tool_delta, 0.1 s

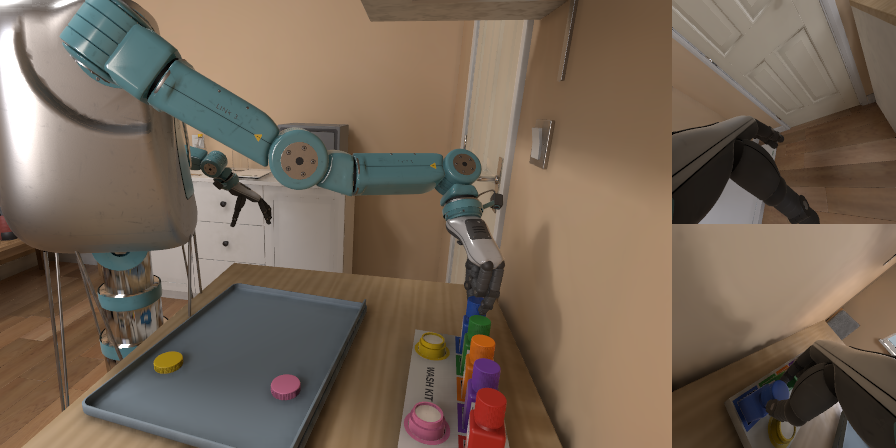R 241 302 592, 0 100 0, 12 0 -99, 13, tips 15 27 124, 15 66 125, 6 44 63. L -276 376 1274, 0 100 0, -93 0 -38, 96, tips 15 12 123, 21 -106 124, 4 -106 125. Base. Camera 419, 1 28 96, 100 -2 0

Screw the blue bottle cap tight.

R500499500500499496487t500501500i500499500m500500500 L500500500 B500500500
